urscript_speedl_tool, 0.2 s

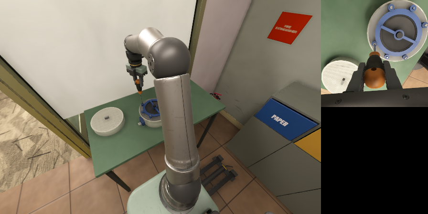R -131 425 592, 0 100 0, 86 0 -51, 31. Base. Camera 722, 0 73 68, 100 0 0

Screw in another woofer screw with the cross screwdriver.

speedl(in_tool([0.004, -0.001, 0.000, -0.01, -0.02, 2.26]), a=5)
rq_move(205)
set_base([0.000, 0.000, 0.00])
